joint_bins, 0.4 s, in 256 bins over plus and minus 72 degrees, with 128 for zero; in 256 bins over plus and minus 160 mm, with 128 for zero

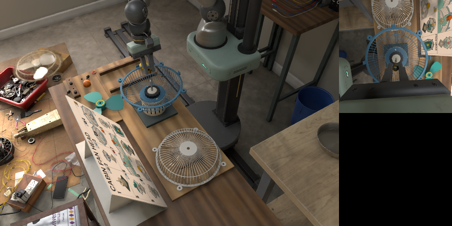R joints 32 26 66 110 -16 54 -53, 451 206 1056, -2 20 -98, 100 4 -1, 16. Torso joints 530. Base. Camera 744 1024 1797, -27 -60 -76, -89 45 -4

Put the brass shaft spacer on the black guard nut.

123 131 124 129 125 124 132 1 128 128 128 128
